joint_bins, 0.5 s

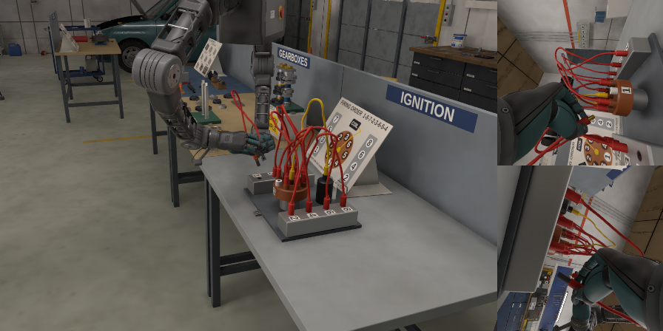R joints 3 27 -104 76 -7 52 -66, -55 88 940, 29 95 -6, -86 29 42, 8, tips 16 36 124, 21 59 126, 4 59 125, -13 55 123. L joints 13 61 -95 109 -75 76 0, -88 191 984, -56 -67 -49, 82 -36 -45, 10, tips 15 -34 124, 22 -58 126, 4 -60 124, -13 -52 121. Torso joints 606. Base. Camera -459 1467 1500, 27 -88 -39, -95 -30 2

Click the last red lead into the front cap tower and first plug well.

177 109 95 143 87 94 159 0 128 128 128 128 128 128 128 128 128 128 128 128 127 136 124 130 113 140 77 0 128 128 128 128 128 128 128 128 128 128 128 128 128 128 128 128
